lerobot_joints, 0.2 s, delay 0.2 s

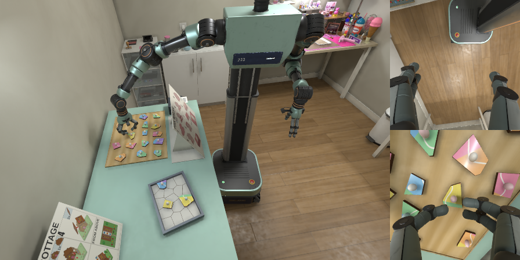R joints -37 68 51 102 -49 3, 157 -742 48, 1 0 -100, 59 -80 0, 23, tips 0 -20 129, 12 21 130, -12 20 130. L joints -47 7 135 6 -88 1, 173 243 85, 0 -3 -100, -100 7 0, 126, tips 0 75 145, 12 -74 147, -12 -74 147. Torso joints 869. Base. Camera 1074 -250 930, -72 -6 -69, -3 100 -5
{"right_j1.pos": -37.0, "right_j2.pos": 68.2, "right_j3.pos": 51.2, "right_j4.pos": 101.5, "right_j5.pos": -48.8, "right_j6.pos": 2.9, "right_grip.pos": 18, "right_thumb_x.pos": 0.0, "right_thumb_y.pos": -19.5, "right_thumb_z.pos": 129.1, "right_index_x.pos": 11.5, "right_index_y.pos": 20.6, "right_index_z.pos": 130.3, "right_middle_x.pos": -11.5, "right_middle_y.pos": 19.9, "right_middle_z.pos": 130.3, "left_j1.pos": -46.6, "left_j2.pos": 6.6, "left_j3.pos": 135.1, "left_j4.pos": 6.5, "left_j5.pos": -88.4, "left_j6.pos": 0.8, "left_grip.pos": 100, "left_thumb_x.pos": 0.0, "left_thumb_y.pos": 75.1, "left_thumb_z.pos": 145.4, "left_index_x.pos": 11.5, "left_index_y.pos": -74.1, "left_index_z.pos": 146.5, "left_middle_x.pos": -11.5, "left_middle_y.pos": -74.1, "left_middle_z.pos": 146.5, "t1.pos": 869.4, "forward.pos": 0.0, "left.pos": 0.0, "turn_left.pos": 0.0}

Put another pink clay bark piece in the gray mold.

{"right_j1.pos": -24.6, "right_j2.pos": 61.0, "right_j3.pos": 42.1, "right_j4.pos": 90.6, "right_j5.pos": -52.6, "right_j6.pos": -0.9, "right_grip.pos": 8, "right_thumb_x.pos": 0.0, "right_thumb_y.pos": -14.1, "right_thumb_z.pos": 129.4, "right_index_x.pos": 11.5, "right_index_y.pos": 12.0, "right_index_z.pos": 130.3, "right_middle_x.pos": -11.5, "right_middle_y.pos": 11.4, "right_middle_z.pos": 130.3, "left_j1.pos": -46.6, "left_j2.pos": 6.7, "left_j3.pos": 135.1, "left_j4.pos": 6.5, "left_j5.pos": -88.4, "left_j6.pos": 0.8, "left_grip.pos": 100, "left_thumb_x.pos": 0.0, "left_thumb_y.pos": 75.2, "left_thumb_z.pos": 145.4, "left_index_x.pos": 11.5, "left_index_y.pos": -74.1, "left_index_z.pos": 146.5, "left_middle_x.pos": -11.5, "left_middle_y.pos": -74.1, "left_middle_z.pos": 146.5, "t1.pos": 869.4, "forward.pos": 0.0, "left.pos": 0.0, "turn_left.pos": 0.0}
